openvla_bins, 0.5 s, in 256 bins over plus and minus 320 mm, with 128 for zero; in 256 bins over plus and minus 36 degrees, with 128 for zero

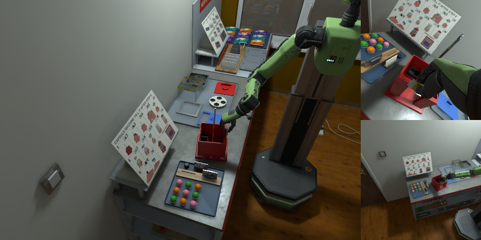R 266 60 1461, 2 78 63, -99 -8 14, 4, tips 15 37 124, 23 56 126, 5 56 125, -10 43 56. Base. Camera 1210, -2 -74 -67

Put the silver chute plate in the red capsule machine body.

128 143 142 128 128 128 0 128 128 128 128 128 128 128 128 128 128 128 128 128 128 128
